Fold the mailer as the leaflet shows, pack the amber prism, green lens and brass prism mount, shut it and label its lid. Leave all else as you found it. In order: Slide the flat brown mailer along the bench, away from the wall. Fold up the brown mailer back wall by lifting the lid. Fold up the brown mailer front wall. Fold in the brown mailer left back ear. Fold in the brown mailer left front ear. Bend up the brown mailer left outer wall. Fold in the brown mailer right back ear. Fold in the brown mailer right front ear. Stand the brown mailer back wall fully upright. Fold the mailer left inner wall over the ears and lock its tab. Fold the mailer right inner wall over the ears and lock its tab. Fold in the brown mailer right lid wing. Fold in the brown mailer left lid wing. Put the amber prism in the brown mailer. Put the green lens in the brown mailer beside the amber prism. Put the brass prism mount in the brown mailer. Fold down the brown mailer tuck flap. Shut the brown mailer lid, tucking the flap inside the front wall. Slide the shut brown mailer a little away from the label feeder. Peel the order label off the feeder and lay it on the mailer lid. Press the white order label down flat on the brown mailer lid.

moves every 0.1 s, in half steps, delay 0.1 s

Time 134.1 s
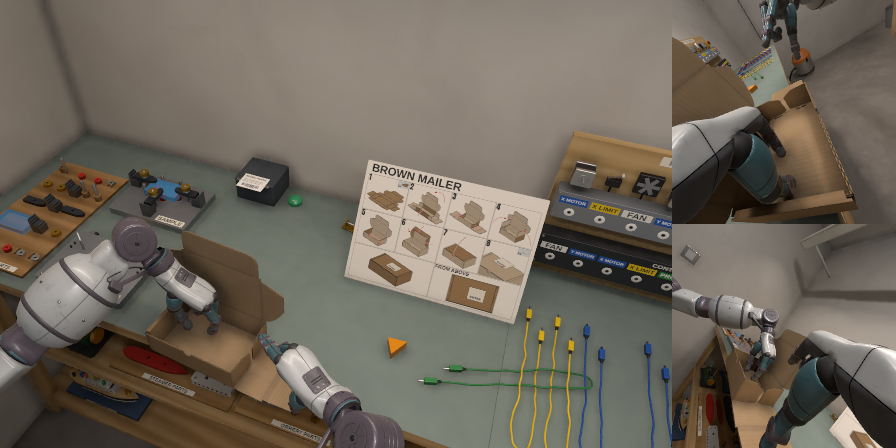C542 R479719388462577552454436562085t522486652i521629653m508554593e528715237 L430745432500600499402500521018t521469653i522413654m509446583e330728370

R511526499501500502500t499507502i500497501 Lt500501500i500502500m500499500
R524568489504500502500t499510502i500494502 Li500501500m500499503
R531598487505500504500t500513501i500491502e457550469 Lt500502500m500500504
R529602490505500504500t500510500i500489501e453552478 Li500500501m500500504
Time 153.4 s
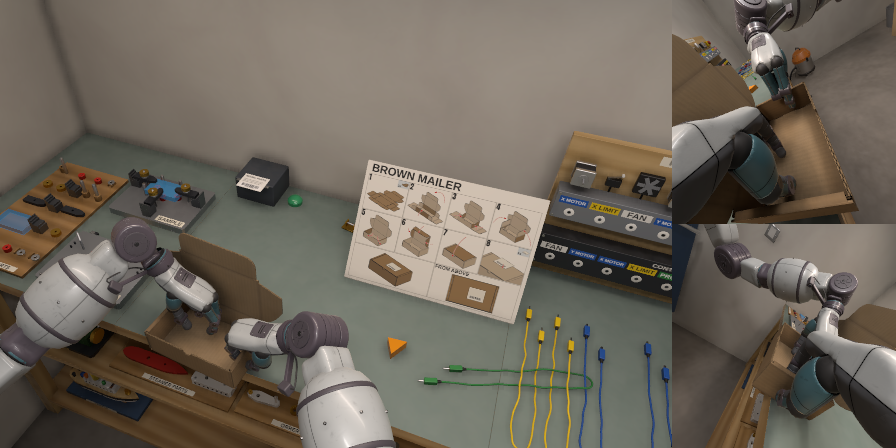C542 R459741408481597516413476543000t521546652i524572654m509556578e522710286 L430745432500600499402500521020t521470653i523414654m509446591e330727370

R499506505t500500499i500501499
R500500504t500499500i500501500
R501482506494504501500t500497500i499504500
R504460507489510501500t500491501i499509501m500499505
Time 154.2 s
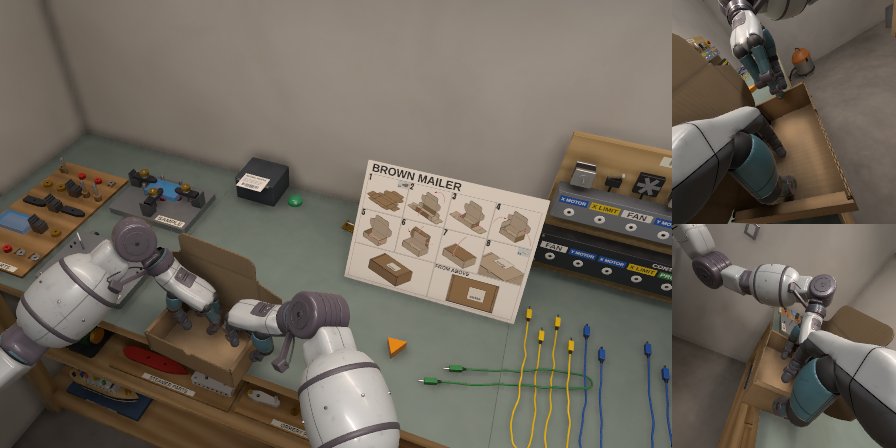C542 R460725409479598506420480557021t521529653i522587654m509554586e524702290 L430745432500600499402500521020t522470653i523414654m509446591e330727370

R518500503494514506500m500499504
R536496502492526509500m500500504e518492471
R544494500490532510500
R543492498491532512500
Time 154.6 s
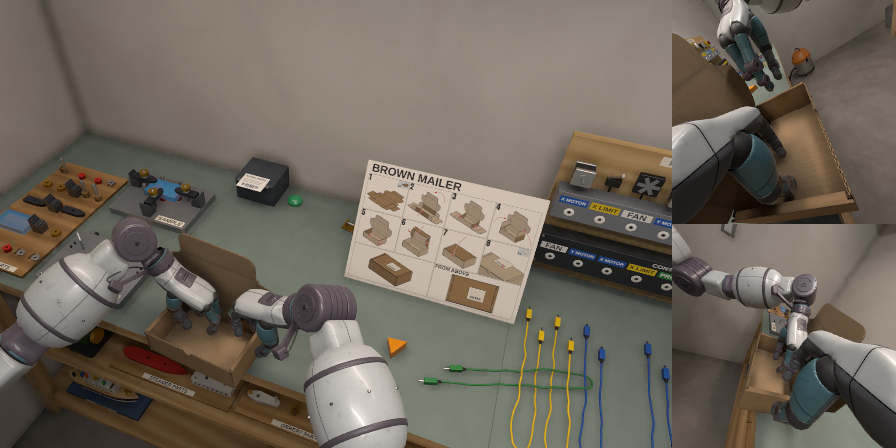C542 R464723409476597504429480568024t521527653i522588654m509554592e527701286 L430745432500600499402500521020t522470653i523414654m509446591e330727370

R541494499491532512500
R544492500490532510500
R544494500490532510500
R543492498490532510500
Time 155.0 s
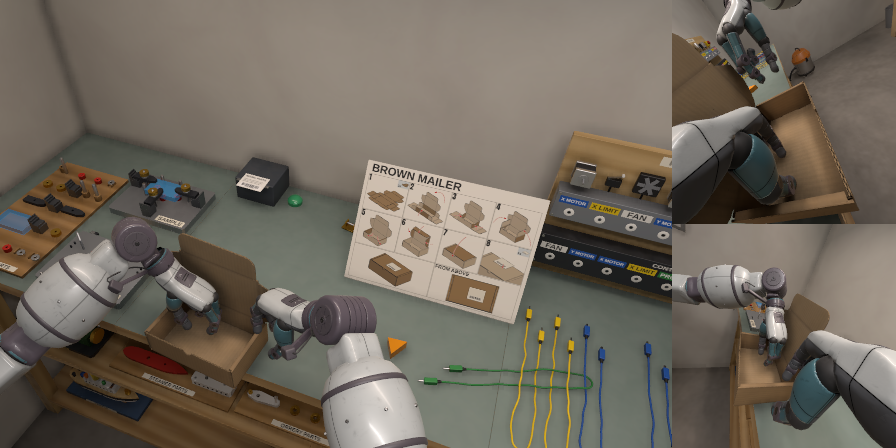C542 R473720408469595503449480584024t521527653i522588654m509554592e531700279 L430745432500600499402500521020t522470653i523414654m509446591e330727370

R541492499490532510500
R542492501492532509500
R541496507490532510500
R538496518491530512500
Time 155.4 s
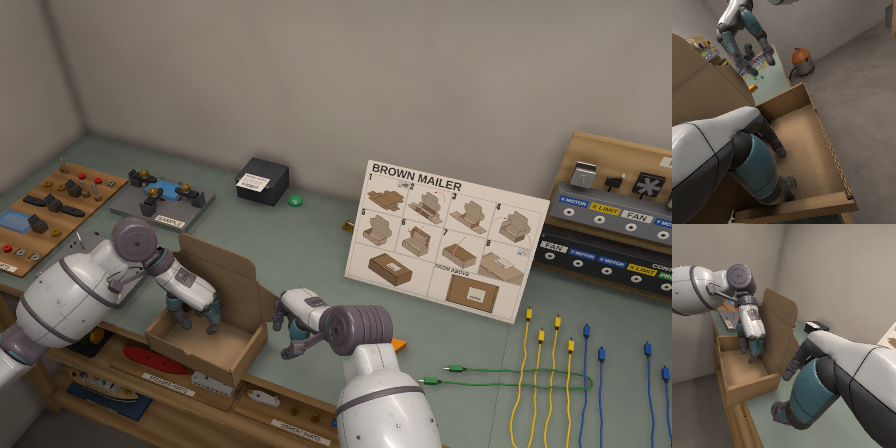C542 R481718407462593505472483594024t521527653i522588654m509554592e534698273 L430745432500600499402500521020t522470653i523414654m509446591e330727370

R532496539491530512500e501492511
R522498559492530509500
R486500561494522506500
R452500548498512504500
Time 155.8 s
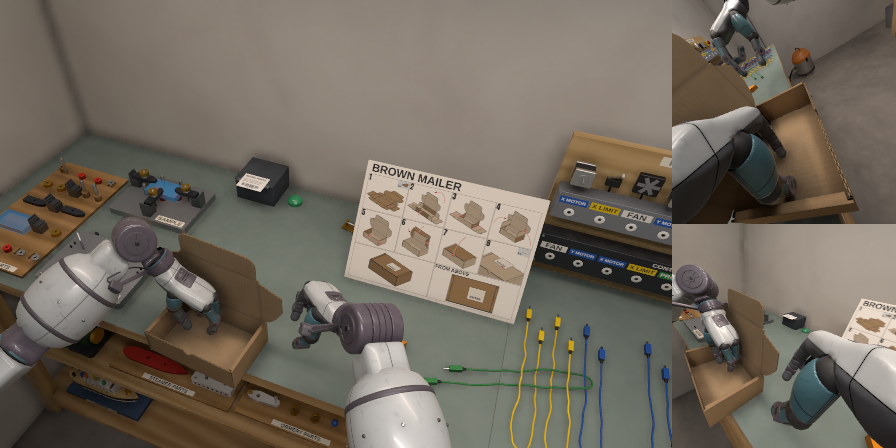C542 R486716415456589508494488599024t521527653i522588654m509554592e532698278 L430745432500600499402500521020t522470653i523414654m509446591e330727370

R458502527
R482502508
R489504481
R479508459502496499500
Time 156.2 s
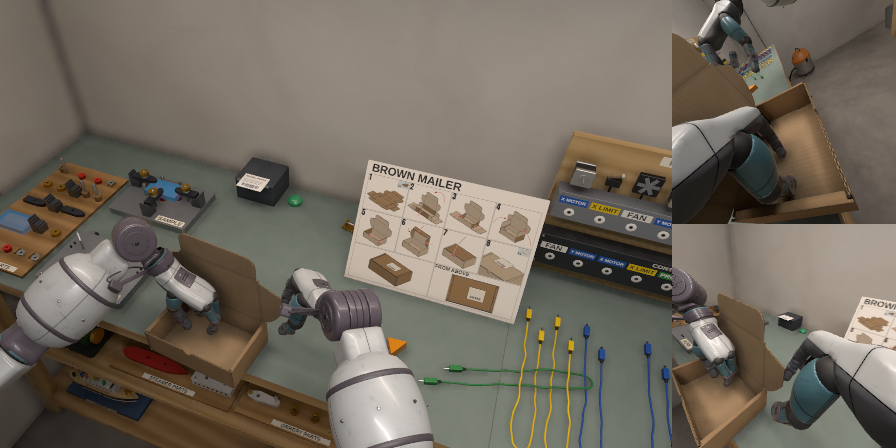C542 R479716419455589509497489599024t521527653i522588654m509554592e531699280 L430745432500600499402500521020t522470653i523414654m509446591e330727370

R474508455505490497500
R472510463509484495500
R472510475512476493500
R474512483515472489500i500496500
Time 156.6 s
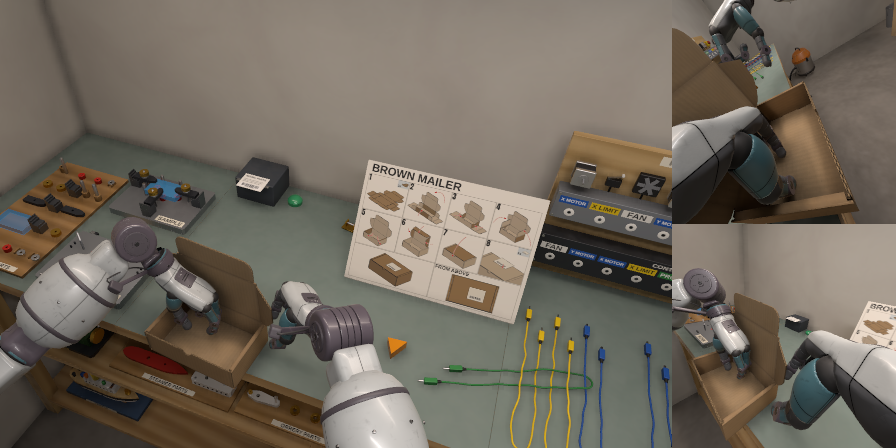C542 R474716409458590510489483598026t521527653i522592655m509554592e533700273 L430745432500600499402500521020t521470653i523414654m509446591e330727369

R477510492515472487500
R479508500515472487500i500496500
R481506506518472487500i500496500
R483506507518472487500
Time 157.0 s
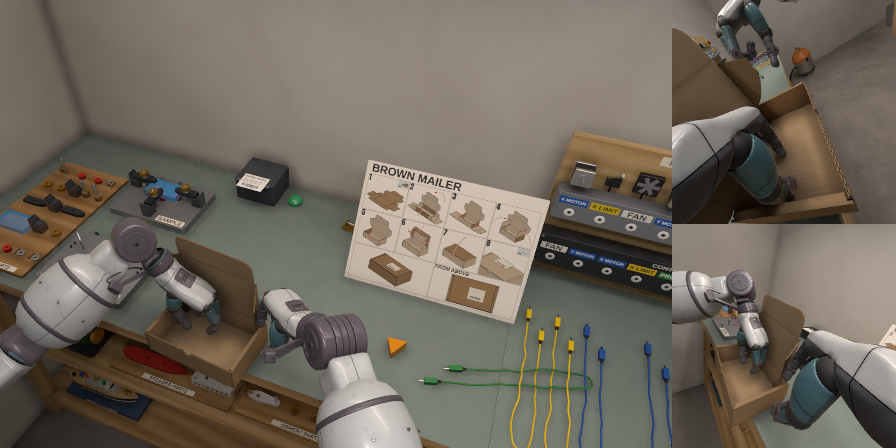C542 R469717408464592514467474591024t521527653i522588655m509554592e532701273 L430745432500600499402500521020t521470653i523414654m509446591e330727369

R484506509518472487500
R485504513517472486500e496500516
R483504519517472486500i500501500e493500525 L497530502
R483504523516472488500i500502499e489504529
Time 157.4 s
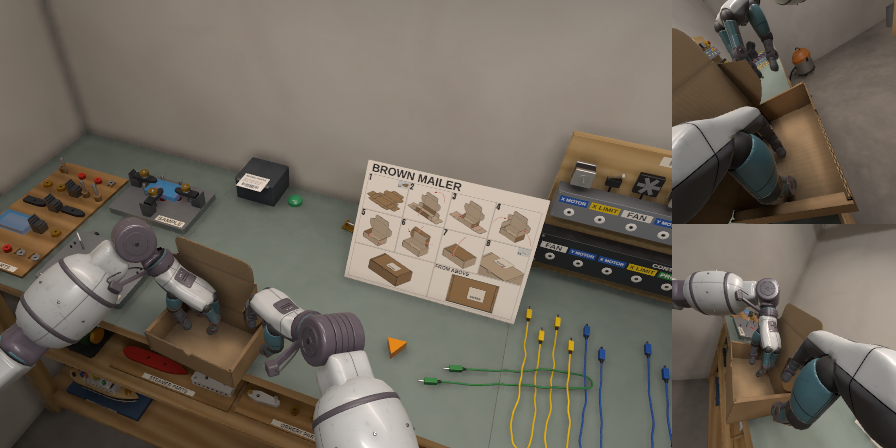C542 R466718409471593520447466578023t521527653i522585655m509554592e531702276 L430745432500600499402500521020t521470653i523414654m509446591e330728370

R484504525516470488500i500503499
R487502526516470488500
R485500534516470488500i499504500
R487500542514474488500i499504501
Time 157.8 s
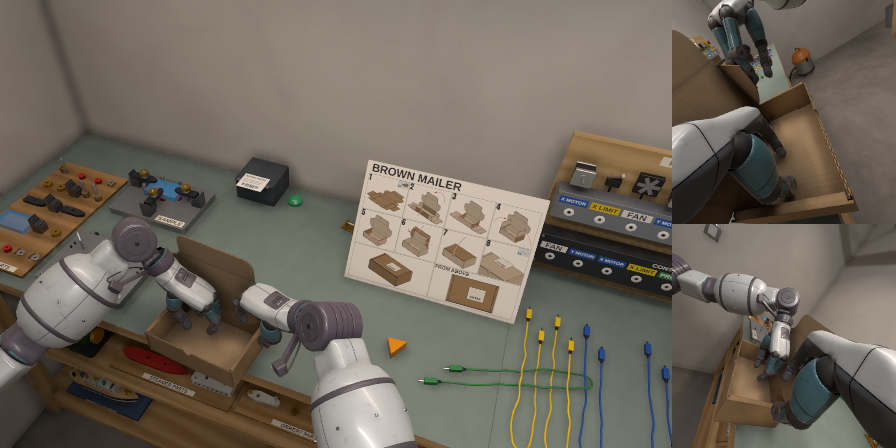C542 R463718414473593526429463560023t521527653i523586654m509554592e527704284 L430745432500600499402500521020t522470653i523414654m509446591e330728370

R491502533508484493500
R496504516501494497500m499500501
Ri500499500
hold
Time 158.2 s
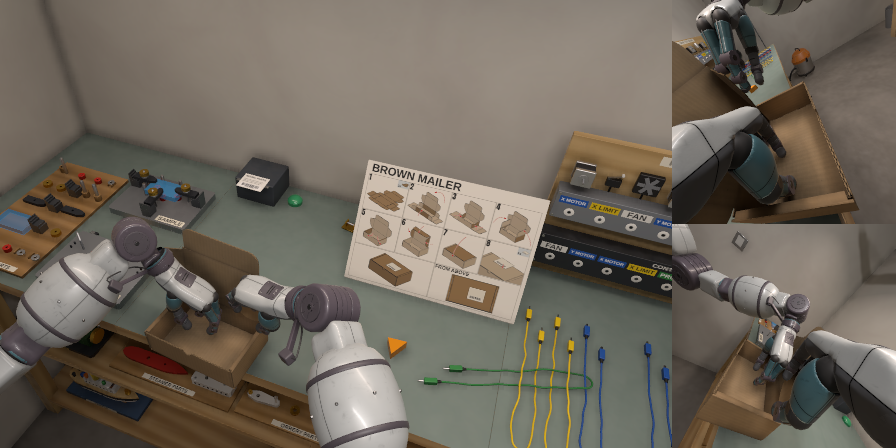C542 R461717418475592528422463550025t521527653i522590655m509554592e525703289 L430745432500600499402500521020t522470653i523414654m509446591e330728370

R502504503
hold
R511504491494502501500
R525504467486508503500
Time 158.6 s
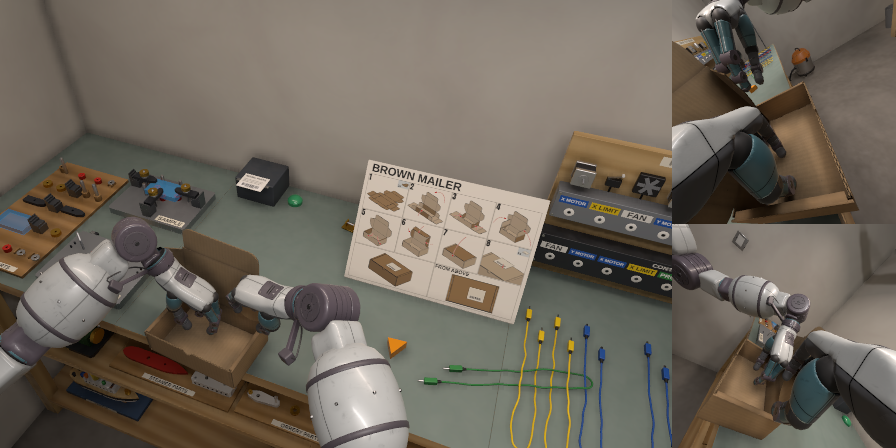C542 R461717418475593528422463551024t521527653i522589655m508554593e525703288 L430745432500600499402500521020t522470653i523414654m509446591e330728370

R539502448483514503500
R542496441484514500500
R542490444484512496500
R541486447485512490500e537458451
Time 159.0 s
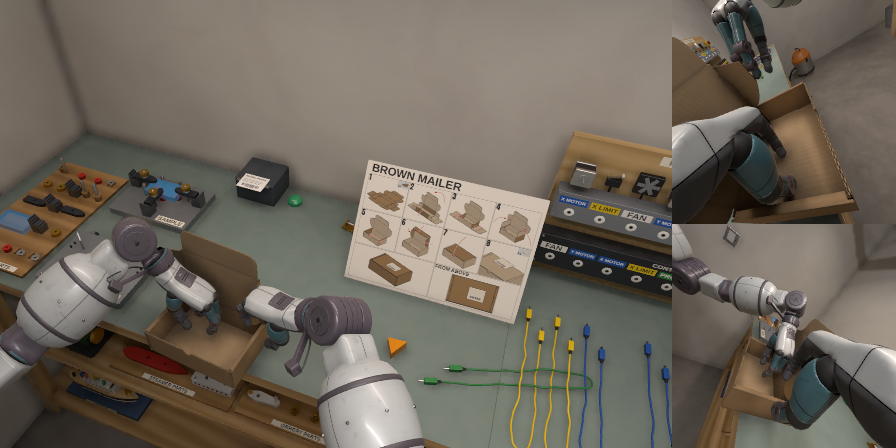C542 R469716406476595520427469561024t521527653i522589655m508554593e532699277 L430745432500600499402500521020t522470653i523414654m509446591e330728370

R533488461490508490500
R517496481
hold
L497532502
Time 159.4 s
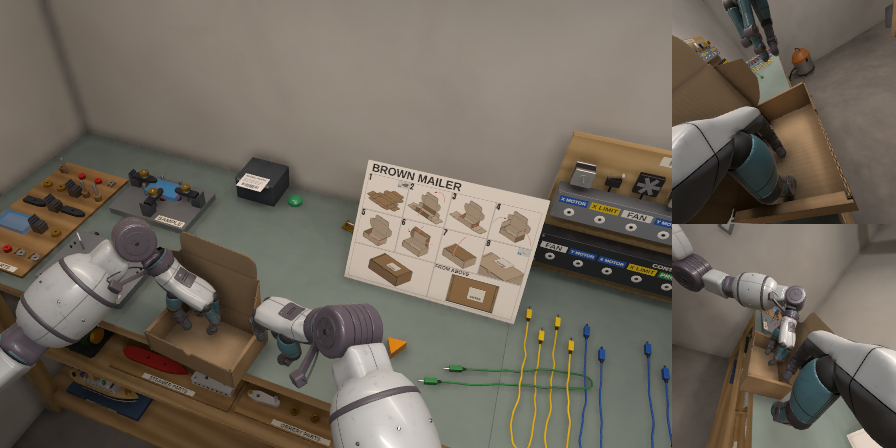C542 R474714398482597516429476566024t521527653i522589655m508554593e536694272 L430745432500600499402500521020t522470653i523414654m509446591e330727370

hold
hold
L498506501
L501484502501502502500
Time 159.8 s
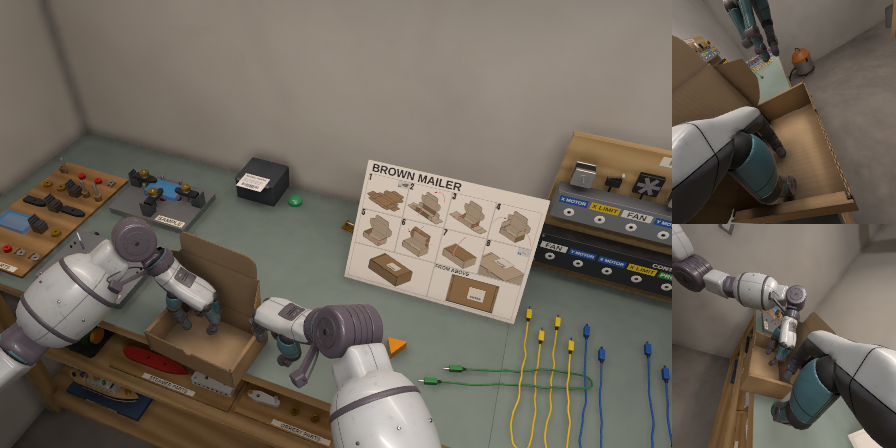C542 R474714399482597515429476566024t521527653i522589655m508554593e536694272 L429745432499600498402499521021t522471653i522413654m509446591e330727370

L510478501512508498500t500504501i500496501m500500501
L520482498524512493500t500508500i499492500
L525498495529514490500t500511500i499489500m500500502
L526502497531516489500
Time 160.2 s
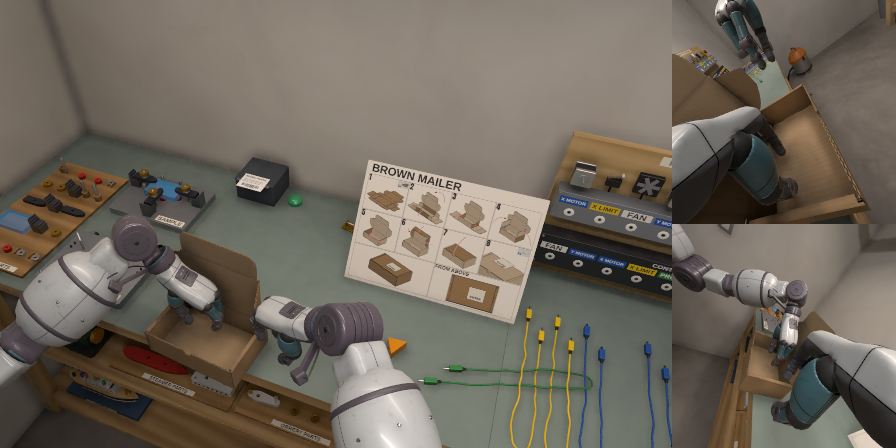C542 R475714399482597515429476566024t521527653i522589655m508554593e536694272 L433742432504599512404500528032t521478653i522405655m509446592e329728369

L525504499531516489500
L526506501531516489500
R500502500 L526508501531516489500
L524506502529514490500
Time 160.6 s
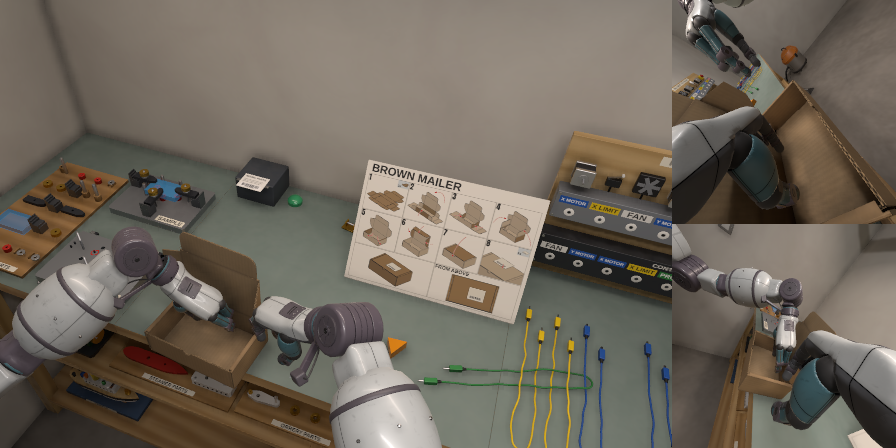C542 R475714399482597515429476566024t521527653i522589655m508554593e536694272 L439743433514593533408499539039t521483653i521401655m509446593e327730367

L523504519518508492500
L521504536509502495500
L519502549502498499500
L518502552500496500500
